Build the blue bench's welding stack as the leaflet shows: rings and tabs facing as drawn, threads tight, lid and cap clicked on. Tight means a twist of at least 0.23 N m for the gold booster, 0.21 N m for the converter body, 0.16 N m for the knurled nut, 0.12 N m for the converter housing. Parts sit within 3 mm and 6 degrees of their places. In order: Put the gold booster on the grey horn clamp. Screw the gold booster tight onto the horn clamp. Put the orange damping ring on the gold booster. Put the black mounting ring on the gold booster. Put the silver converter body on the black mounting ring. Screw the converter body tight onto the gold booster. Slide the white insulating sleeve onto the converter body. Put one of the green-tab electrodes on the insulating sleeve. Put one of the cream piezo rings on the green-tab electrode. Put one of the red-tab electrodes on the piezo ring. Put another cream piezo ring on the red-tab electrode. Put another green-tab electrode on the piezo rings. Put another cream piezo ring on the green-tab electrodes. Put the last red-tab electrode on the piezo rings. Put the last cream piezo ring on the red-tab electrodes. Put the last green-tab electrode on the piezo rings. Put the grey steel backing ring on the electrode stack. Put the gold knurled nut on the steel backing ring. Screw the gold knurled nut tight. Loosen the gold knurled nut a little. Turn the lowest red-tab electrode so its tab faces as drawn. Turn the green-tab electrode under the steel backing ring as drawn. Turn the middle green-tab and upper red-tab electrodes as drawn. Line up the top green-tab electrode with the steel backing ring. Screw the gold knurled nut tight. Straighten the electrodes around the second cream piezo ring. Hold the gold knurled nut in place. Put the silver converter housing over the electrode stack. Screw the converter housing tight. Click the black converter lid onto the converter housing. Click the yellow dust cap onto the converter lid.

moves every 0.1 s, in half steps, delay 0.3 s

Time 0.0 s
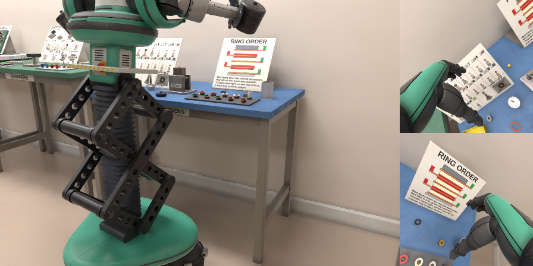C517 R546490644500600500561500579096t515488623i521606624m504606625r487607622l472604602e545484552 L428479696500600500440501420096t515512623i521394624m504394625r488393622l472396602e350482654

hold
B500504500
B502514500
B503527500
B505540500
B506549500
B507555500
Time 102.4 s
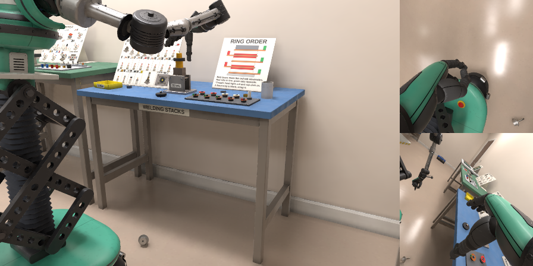C517 R482513567467591526428458555096t515488623i521606624m504606625r487607622l472604602e467496482 L297638611564577503575437521000t533422595i529390621m505460564r491462558l478462554e263505605

R500504500 L500502500
R500512500e499522505 L499510498e495514491
R500524500e498542508 L498522497e493526488
R500536500498500501500e499556510 L496534498e493536492
R501542502e499560507 L500540500500500500500e497542495
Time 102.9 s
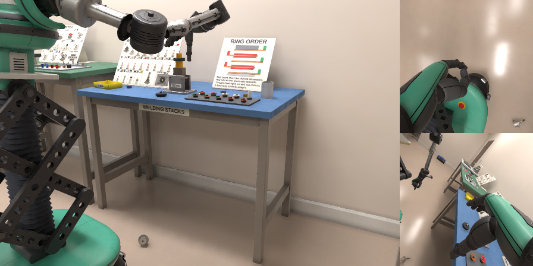C517 R482514567467591526428458555096t515488623i521606624m504606625r487607622l472604602e467497482 L297638611564577503575437521000t533422595i529390621m505460564r491462558l478462554e263506604

R501552502e499564507 L499550498e498552492
R500552500e500564504 L499552498e501554493
R500550500e502560503 L499550498e500550496
R500546500e502558503 L498544501500500500500e500546500
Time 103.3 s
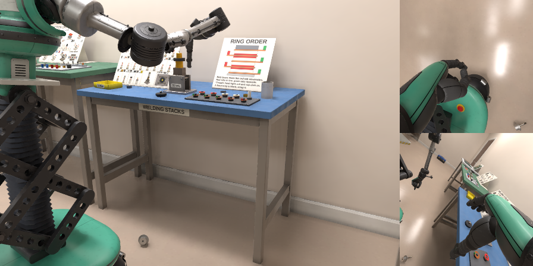C517 R482522567466591525428458556096t515488623i521606624m504606625r487607622l472604602e467509484 L297646610564577502575437521000t533422595i529390621m505460564r491462558l478462554e262515603

R500540500e505554504 L500540500e499540503
R500540500498500501500e505554504 L500540500e499540503
R500540500e506554503 L500540500e499540503
R500544500e505558504 L497542499e499542503
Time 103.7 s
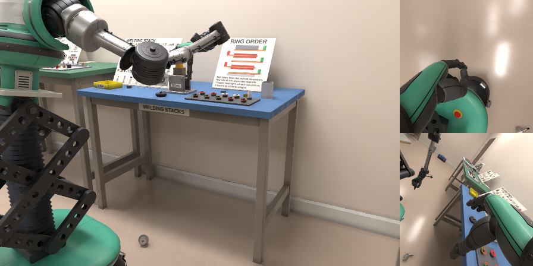C517 R482533567467591525428458555096t515488623i521606624m504606625r487607622l472604602e467521484 L297656610564577502575437521000t533422595i529390621m505460564r491462558l478462554e262525602

R500542500e504556502 L498540501e499542503
R500540500e504554502 L500540500498500501500e499540503
R500542500e504556502 L500542500e501542502
R500542500e505558504 L499542498e499542503
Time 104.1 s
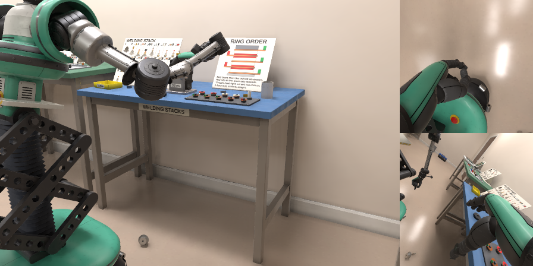C517 R482542567466591524428459556096t515488623i521606624m504606625r487607622l472604602e468533485 L296665610564577502575438521000t533422595i529390621m505460564r491462558l478462554e262533603

R500544500e505560504 L500542500e499542503
R500540500e506558503 L501540502e499540505
R500544500e505562504 L501544502e500544504
R500542500e506564506 L500544500e500544504
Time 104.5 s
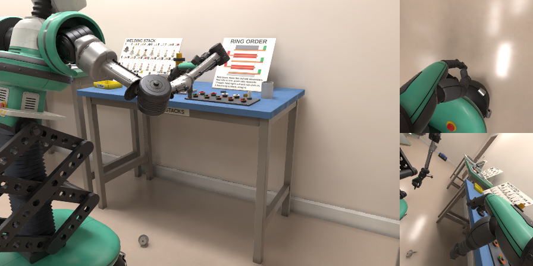C517 R482550567466591524428458556096t515488623i521606624m504606625r487607622l472604602e469545485 L296674610563578501576438522000t533422595i529390621m505460564r491462558l478462554e262542603

R500544500e504566507 L500544500e499544503
R499544498e505566509 L501544502502498499500e500544500
R499540498e505566509 L501542502e500542500
R499540498e504568511 L501542502502500499500e501544497
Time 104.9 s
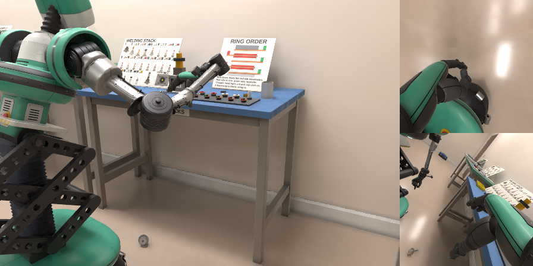C517 R482559567467591525428459556096t515488623i521606624m504606625r487607622l472604602e470558486 L296683610563578501576438522000t533422595i529390621m505460564r491462558l478462554e262551604

R500536500e504566511 L502540503e499542494
R500530500503500501500e507564512 L502534503502500499500e497536490
R499520498e510556513 L502524503e496528489
Re505538513 L504514502e496518481
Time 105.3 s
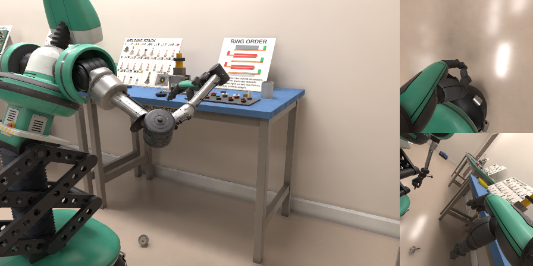C517 R482568567467591524428459556096t515488623i521606624m504606625r487607622l472604602e470572488 L297692610563577502575438521000t533422595i529390621m505460564r491462558l478462554e262560604

R499500498 L503504505502500499500e497510479
hold
R499502498500500500500
hold
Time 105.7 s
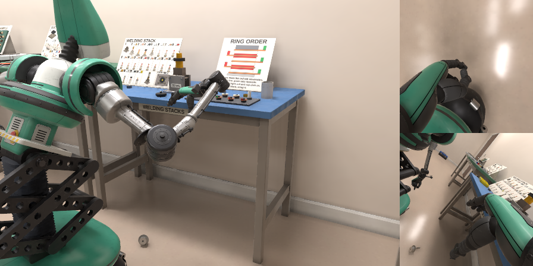C517 R482571567466591526428458555096t515488623i521606624m504606625r487607622l472604602e472580491 L297696611563577502575438521000t533422595i529390621m505460564r491462558l478462554e261564601

hold
L499500498 B500499500
B500494500
R500502500 B500485500
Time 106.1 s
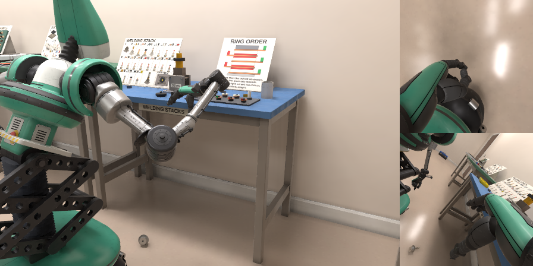C517 R482571567467591526428458555096t515488623i521606624m504606625r487607622l472604602e472580490 L297696611564577503575437521000t533422595i529390621m505460564r491462558l478462554e261564600

B501475500
B502466500
B503459500
B503451500
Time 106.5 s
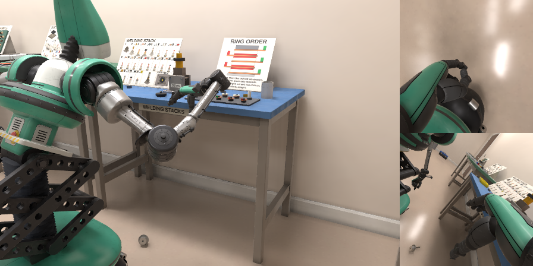C517 R485571565467591526428458555096t515488623i521606624m504606625r487607622l472604602e476580487 L300696609564577503575437521000t533422595i529390621m505460564r491462558l478462554e265564597

B503444500
B503438500
B503434500
B503430500
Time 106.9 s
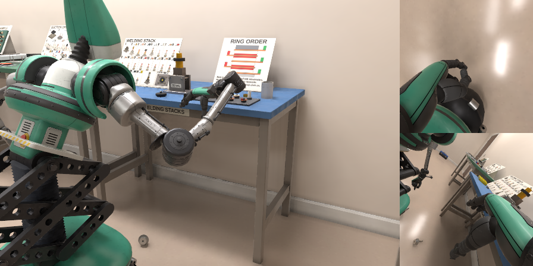C517 R500571555467591526428458555096t515488623i521606624m504606625r487607622l472604602e492580476 L315696599564577503575437521000t533422595i529390621m505460564r491462558l478462554e282564586

B504427500
B504426499
B504426500
B504428500
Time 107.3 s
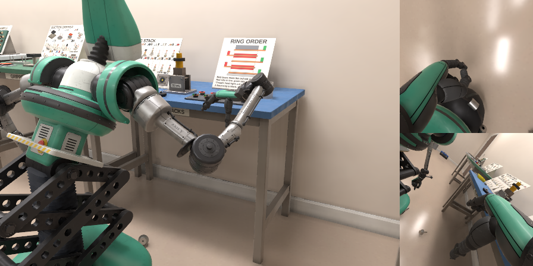C517 R523571539467591526428458555096t515488623i521606624m504606625r487607622l472604602e516580460 L338696583564577503575437521000t533422595i529390621m505460564r491462558l478462554e305564570

B504430500
B503434499
B503438500
L500500500 B503444500
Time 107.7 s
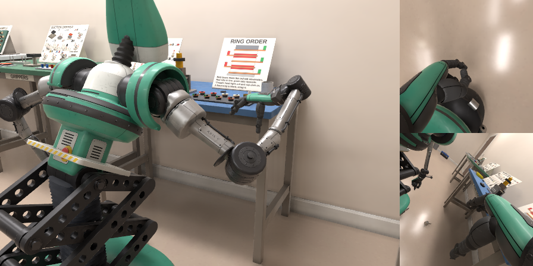C517 R545571524467591526428458555096t515488623i521606624m504606625r487607622l472604602e534580447 L360696568564577503575437521000t533422595i529390621m505460564r491462558l478462554e324564557

B503451500
B502458500
B502466500
B501476500
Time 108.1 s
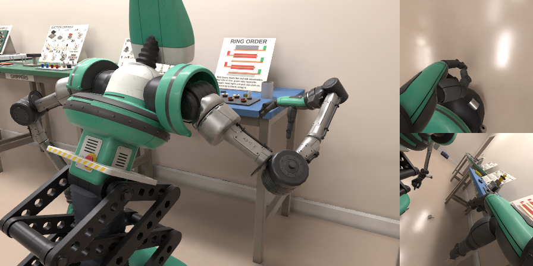C517 R569571508467591526428458555096t515488623i521606624m504606625r487607622l472604602e560580430 L384696552564577503575437521000t533422595i529390621m505460564r491462558l478462554e349564540

B501485500
hold
B504499500
B508501500
